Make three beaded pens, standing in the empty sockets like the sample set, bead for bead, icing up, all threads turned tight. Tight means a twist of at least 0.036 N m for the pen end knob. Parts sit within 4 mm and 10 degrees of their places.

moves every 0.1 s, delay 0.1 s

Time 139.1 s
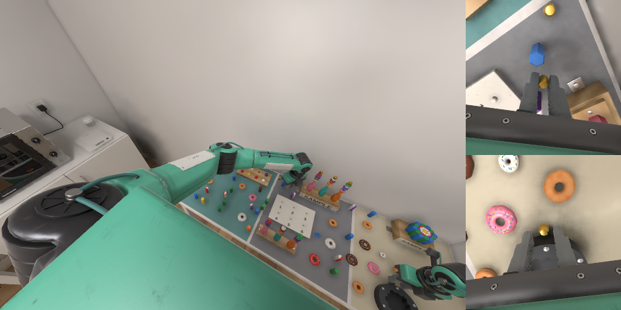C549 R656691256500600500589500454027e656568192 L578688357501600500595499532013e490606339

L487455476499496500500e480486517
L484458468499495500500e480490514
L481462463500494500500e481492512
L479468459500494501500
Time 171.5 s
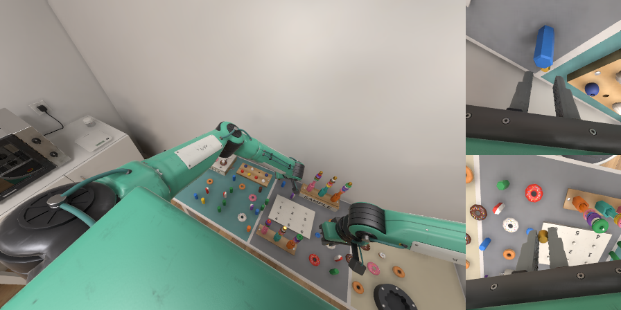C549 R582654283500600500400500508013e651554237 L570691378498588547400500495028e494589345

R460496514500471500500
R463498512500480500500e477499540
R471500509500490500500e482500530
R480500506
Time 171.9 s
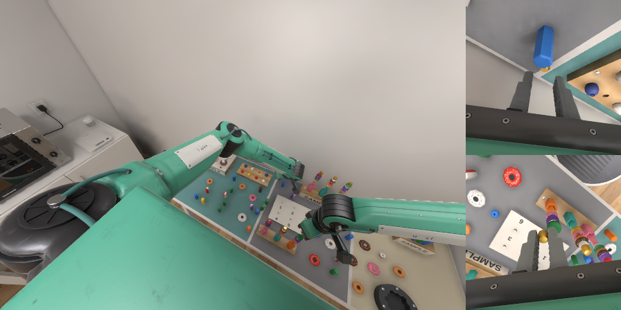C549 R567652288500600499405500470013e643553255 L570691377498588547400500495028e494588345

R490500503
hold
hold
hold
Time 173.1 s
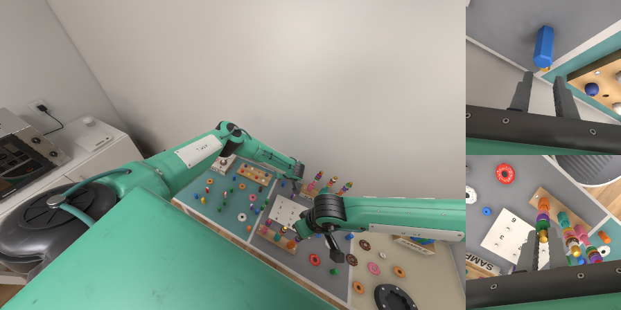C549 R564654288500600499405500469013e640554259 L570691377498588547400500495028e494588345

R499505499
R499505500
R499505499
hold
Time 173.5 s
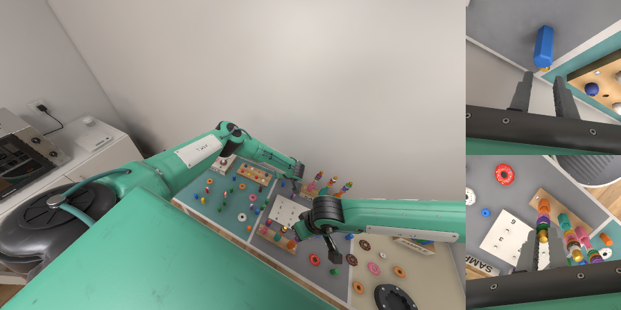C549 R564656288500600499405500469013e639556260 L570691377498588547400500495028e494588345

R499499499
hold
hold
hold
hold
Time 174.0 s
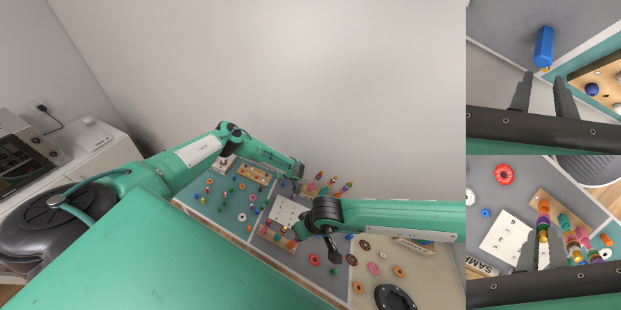C549 R564656288500600499405500469013e639556260 L570691377498588547400500495028e494588345

hold
R499500499501512500500
R499500499501526500500
R499500499501540500500
R499500499501551500500
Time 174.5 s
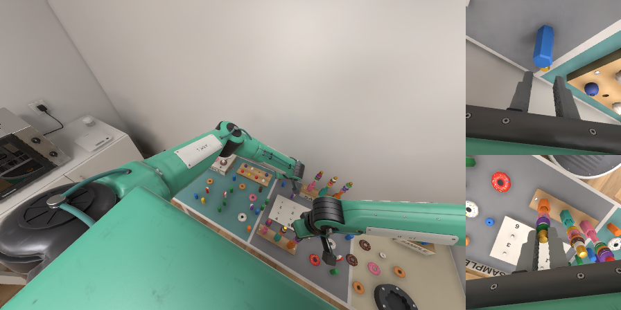C549 R564656288500600500400500493013e640558259 L570691377498588547400500495028e494588345

R499500499500557500500e505520490
R499500499500558500500
R499500500500559500500e503517492
R499500500501559500500
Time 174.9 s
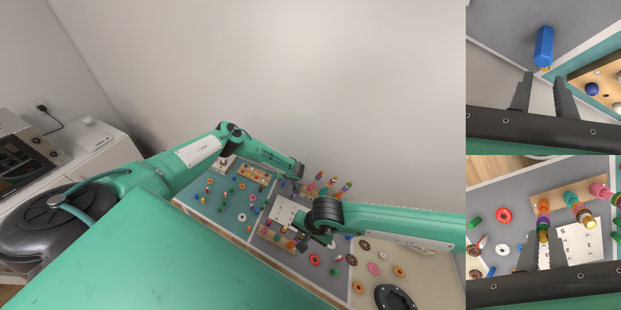C549 R564657288501600500426501567013e642566255 L570691378498588547400500495028e494588345

R499500500501558500500
R498500499500558500500
R498500499500559501500e502518490
R499500499501559500500
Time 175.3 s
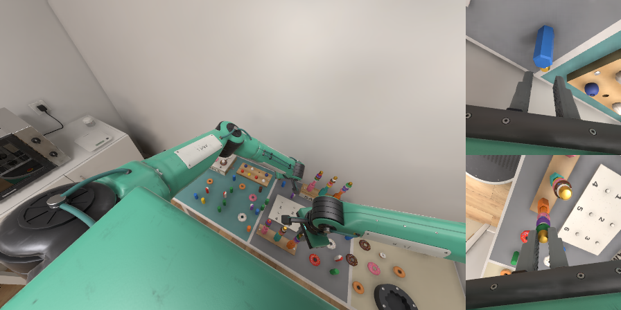C549 R564656288501600499500501600013e643574251 L570691377498588547400500495028e494588345

R499500499500558500500
R498500500500559500500
R499500500500559500500e500517491
R499500499500558500500
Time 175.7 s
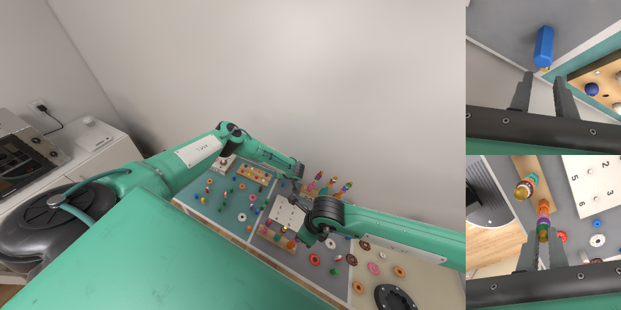C549 R564657288500600499574501567013e644581246 L570691378498588547400500495028e494588345

R499500499500558500500
R498500500500559500500
R498499500500559500500e497517492
R499499500500558500500
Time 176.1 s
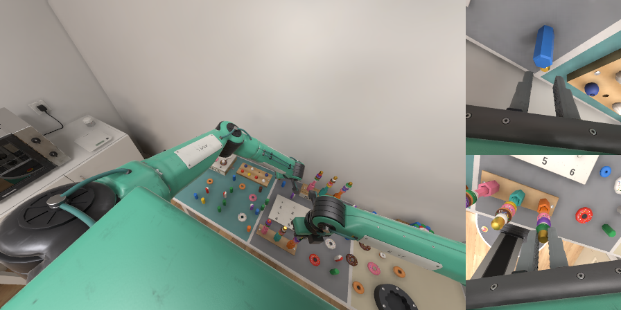C549 R564657288499600499599500489013e643589242 L570691378498588547400500495028e494588345

R499499500500558500500
R499500499500558500500
R498500499500558500500e495518492
R498499500500558500500
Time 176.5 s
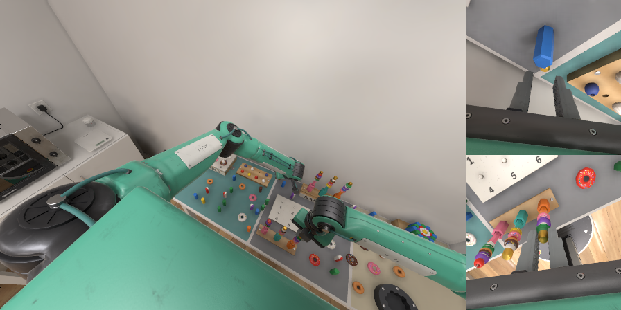C549 R564657288499600500559500419013e642597238 L570691378498588547400500495028e494588345

R498499500500558500500
R499499500500556500500e493518491
R499499499500545500500
R499499499500530500512
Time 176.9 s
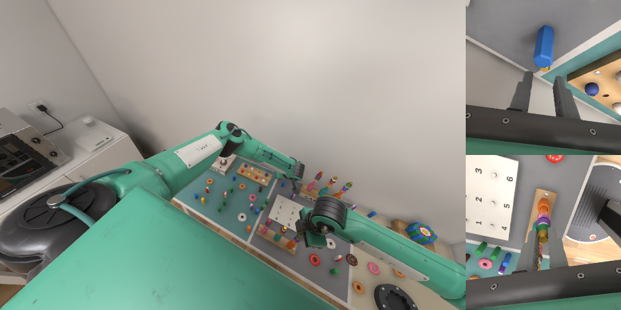C549 R564657288499600500482500402013e639605234 L570691378498588547400500495028e494588345

R498500500500515500500
hold
R499499500500501500500
R499499499500498500500
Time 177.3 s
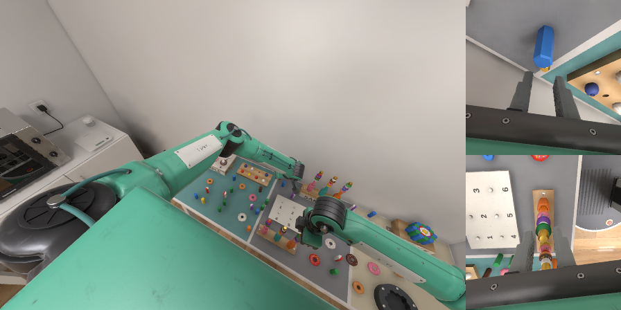C549 R564657288499600500463500407025e638608233 L570691378498588547400500495028e494588345

R499499499500488499500
R499499499500476499500
R499499499500461500500e507484508
R499499500500449500500
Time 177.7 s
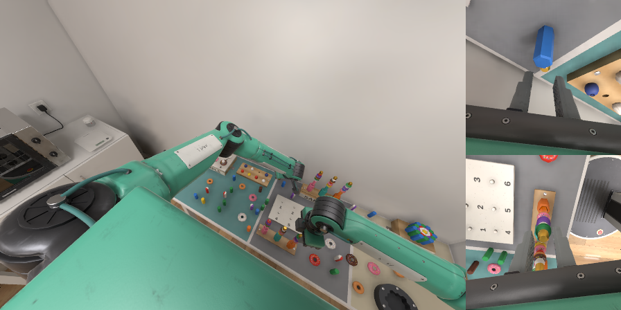C549 R564657288500600500486500401025e639606234 L570691378498588547400500495028e494588345

R499499500501443500500
R499499499501442500500e506480509
R499499498500442500500
R499499499500442499500
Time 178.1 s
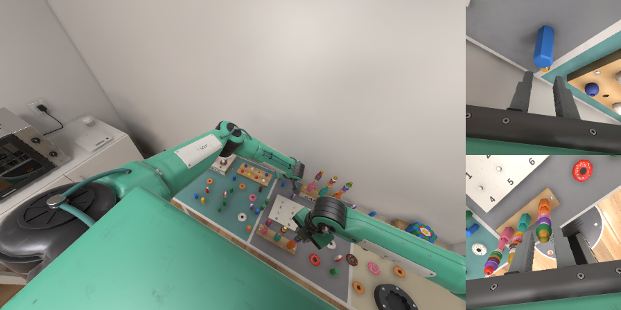C549 R564656288499600500562501421025e642598237 L570691378498588547400500495028e494588345

R499500500500442499500e503480512
R499499500500442500500
R499499500500442500500
R499499499500442500500
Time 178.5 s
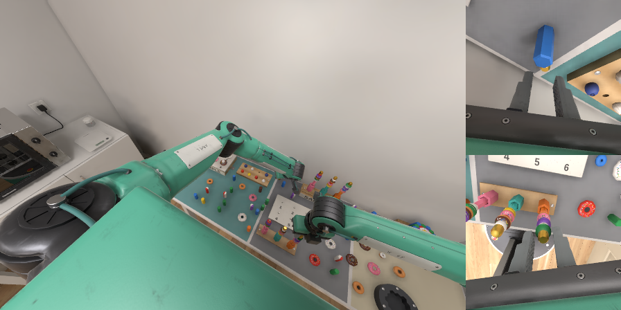C549 R564657288500600500600500493025e643590242 L570691378498588547400500495028e494588345

R499499499500442500500e501481511
R499499499500442500500
R499499500500442500500
R499499499500442500500e500480510
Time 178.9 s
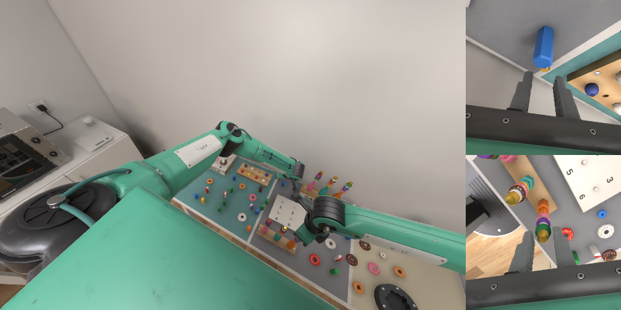C549 R564656288500600499573500569025e644582246 L570691377498588547400500495028e494588345

R499499499500442499500
R499499499500442499500
R498499499500442500500
R499499500500442500500e498480510
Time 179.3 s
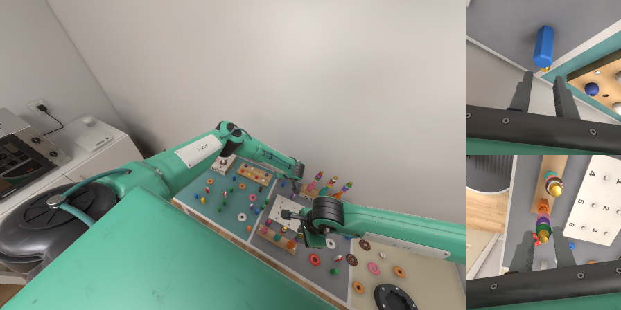C549 R564657288501600500498500600025e644575250 L570691377498588547400500495028e494588345

R499499500500442500500
R499499500500441500500
R499499499500442500500
R499499499500442499500e494480512
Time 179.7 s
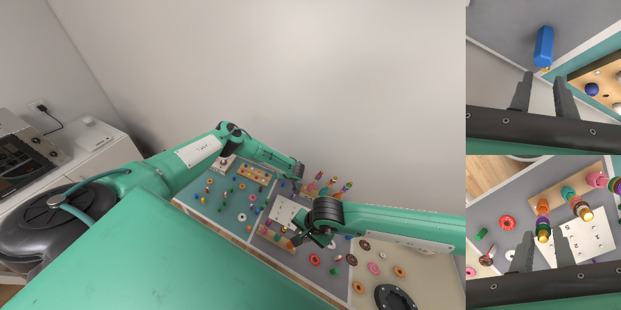C549 R564657288500600500424500565025e643567254 L570691377498588547400500495028e494588345

R499499499500442499500
R499499500500442500500
R499500499499443500500
R499499499500442499500e493480511
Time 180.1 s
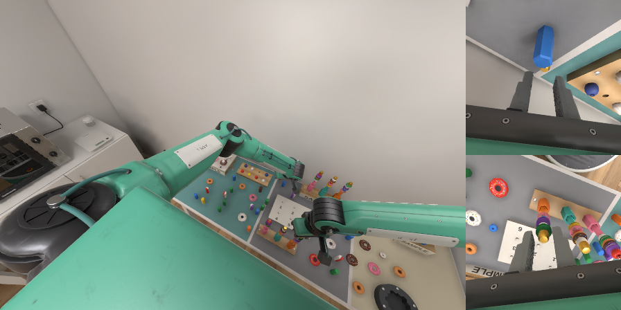C549 R564657288500600500402500479025e640557259 L570691377498588547400500495028e494588345

R499499499500442499500
R499499499500444500500
R499500499500455500500
R499499500500470500483
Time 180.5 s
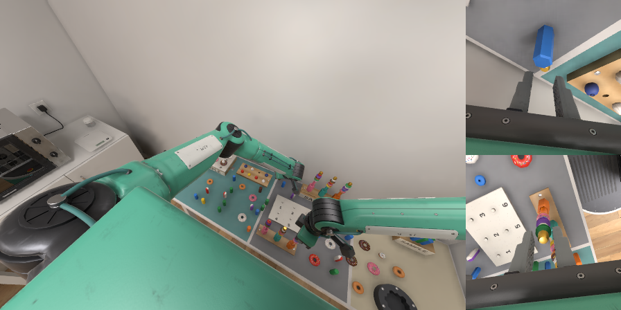C549 R564657288500600500439500421025e638552262 L570692377498588547400500495028e495589345

R499499500500484500500
hold
hold
hold
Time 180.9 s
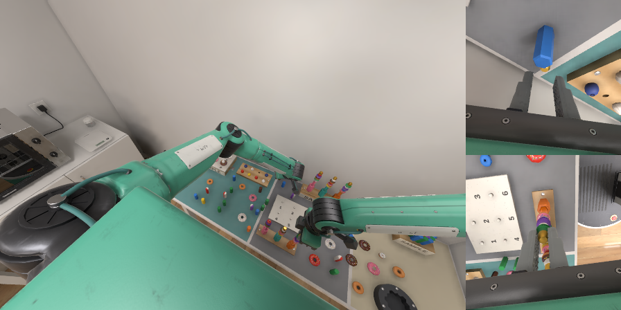C549 R564657288499600500456500410013e637550263 L570691377498588547400500495028e494589345

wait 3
R499500498
hold
R499500498
hold
hold
R499500499500512499500
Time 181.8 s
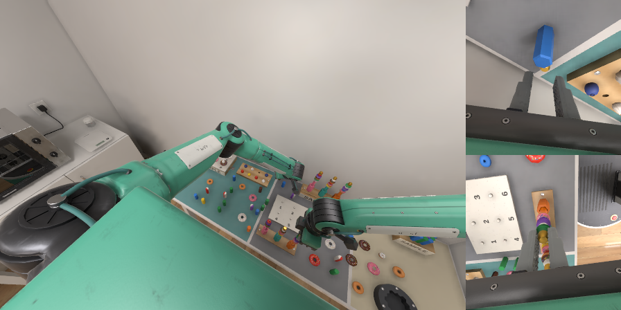C549 R564657288499600501456500410013e637550263 L570691377498588547400500495028e494589345

R499501499499525499500e501508499
R499501499499540499500
R499501499500551500500
R499501499500557500500e508519490
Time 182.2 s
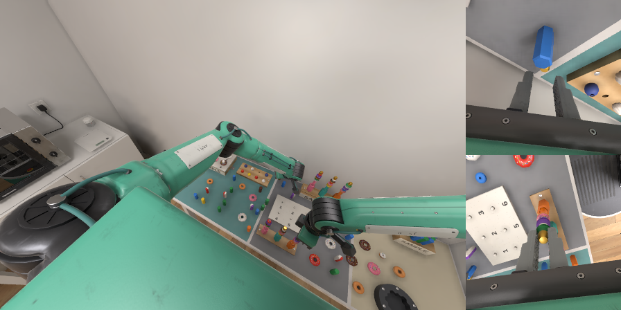C549 R564657288500600500430500429013e638552262 L570691377498588547400500495028e494588345

R499501499500559500500
R499500500500558500500
R499500500500559500500
R499500499500559500500e506519489
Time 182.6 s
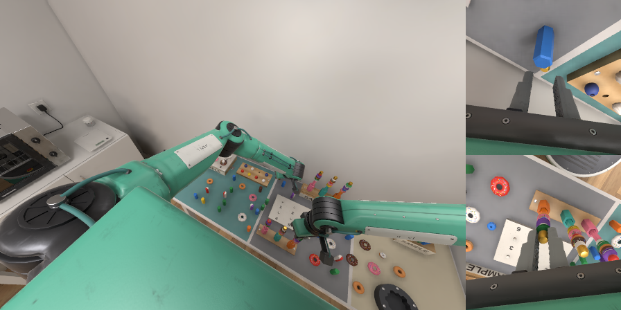C549 R564657287500600499400500503013e641560258 L570691377498588547400500495028e494588345

R499500499500558500500
R499500499501558500500
R499500500501558500500e504517490
R499500500500558500500
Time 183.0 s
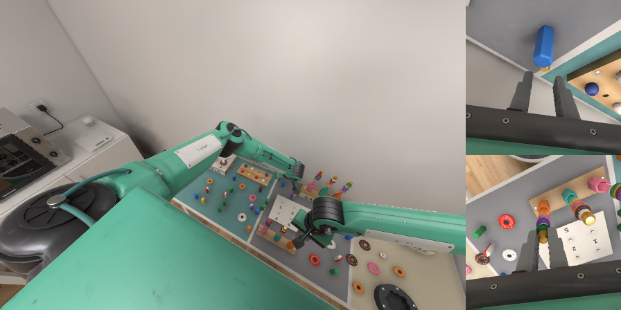C549 R564657287500600499435500576013e643568253 L570691377498588547400500495028e494588345

R499500500500558500500
R499500499500558500500
R499500499500558500500e503518489
R499500499500558500500
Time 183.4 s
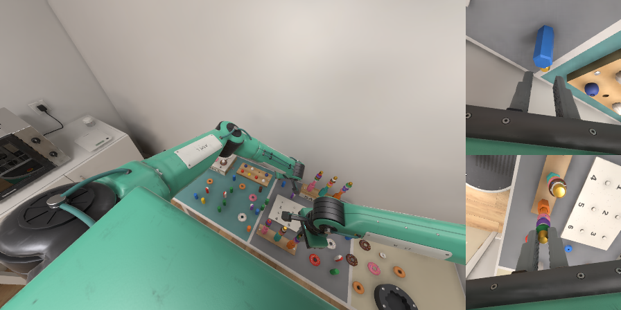C549 R564657287499600500513500599013e644576249 L570691377498588547400500495028e494588345

R499500500500558500500
R499500500500558500500
R499500499500558500500e499517491
R499500499500558500500
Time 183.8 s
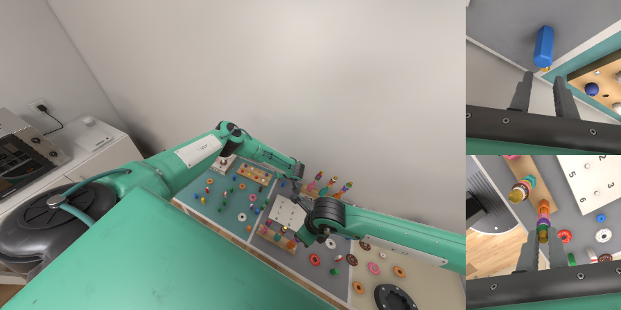C549 R564657288499600500582501558013e644583245 L570691377498588547400500495028e494588345

R498500500500558500500
R498500500500558500500
R499500500500559500500e496518492
R499500499500558500500
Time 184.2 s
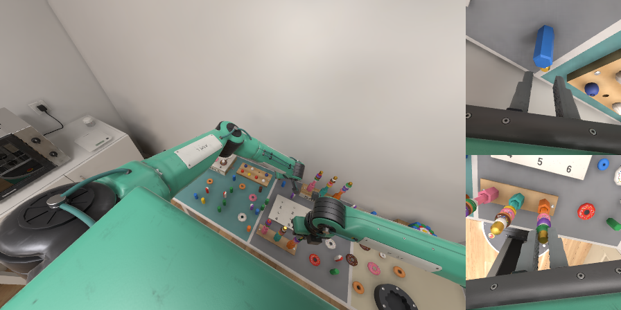C549 R564657288500600500598500478013e643591241 L570691378498588547400500495028e494588345

R499500499500558500500
R499500499500558500500e495518492
R499499499500558500500
R499499500500558500500
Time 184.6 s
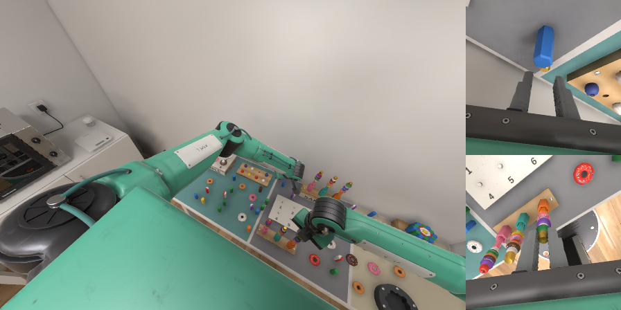C549 R564657288500600500550500413013e641599237 L570691378498588547400500495028e494588345

R498500500500556500500
R498500499500544500500e493514494
R498499499500530500512
R499499500500515500500
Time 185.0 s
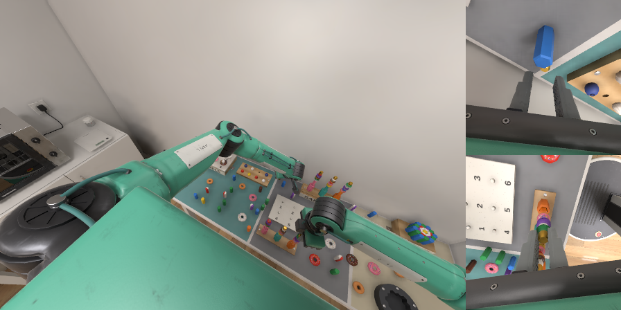C549 R564657288500600500476500403013e638606234 L570691378498588547400500495028e494588346

hold
R499499499500501500500
hold
hold
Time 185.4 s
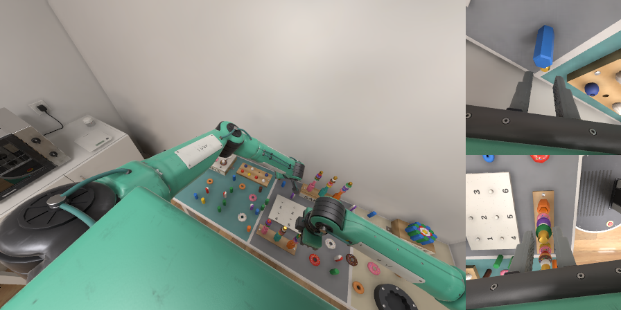C549 R564657288500600500463500407025e638608233 L570691378498588547400500495028e494588345

R499499500500498500500
R499500500500488500500
R499500500500475499500
R499499499500460499500
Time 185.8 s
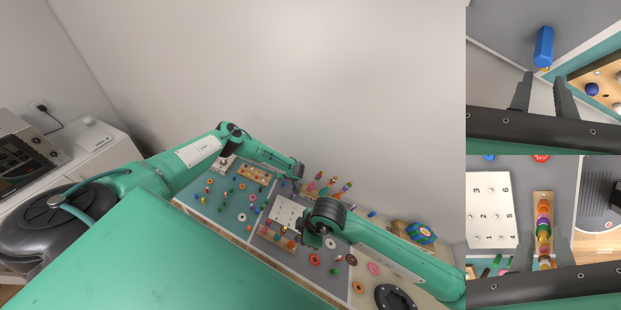C549 R564657288500600500469500405025e638607233 L570691378498588547400500495028e494588345

R498499499500449500500e508480510
R499499500500444500500
R499499500500442500500
R499499500500442500500
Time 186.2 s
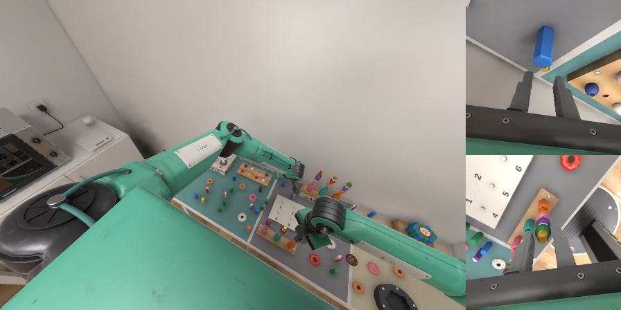C549 R564657288500600500534500406025e641600237 L570691378498588547400500495028e494588345

R499499499500442500500e505479510
R499499499501441500500
R499499499501441500500
R499499499500442499500
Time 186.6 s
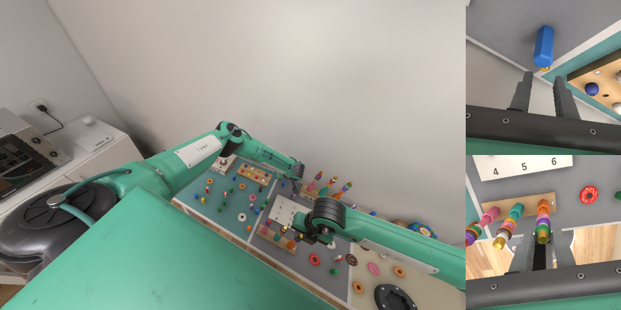C549 R564657288500600501596500473025e643591241 L570691378498588547400500495028e494588345

R499499500500442499500e502480512
R498499500500442500500
R499499500500442500500
R499499499500442500500e501479510
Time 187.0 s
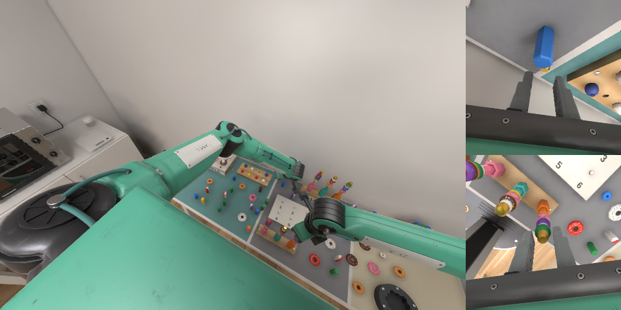C549 R564657288500600501590500544025e644584244 L570691377498588547400500495028e494588345

R499499499500442500500
R499499499500442500500
R499499499500442500500
R499499499500442499500
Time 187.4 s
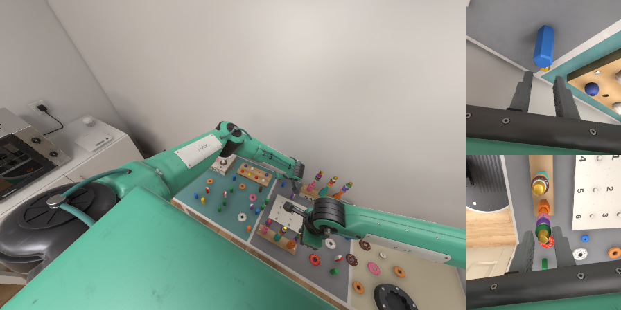C549 R564657287499600500529500596025e644577248 L570691378498588547400500495028e494588345

R498499499500442499500e498480512
R499499499500442500500
R499499500500442500500
R499499500500442500500e494481512
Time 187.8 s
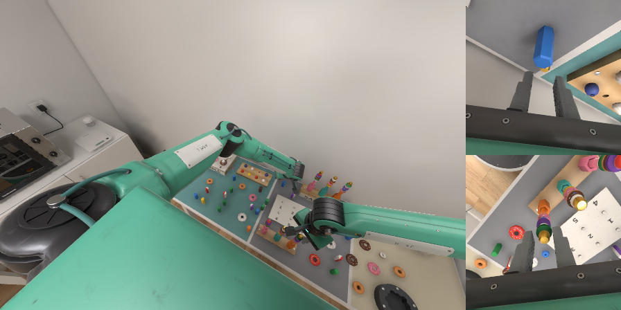C549 R564657287500600500448500586025e643569252 L570691377498588547400500495028e494588345

R499499500500442499500
R499499499500442499500
R499499499500442500500
R499499499500442500500e493480511
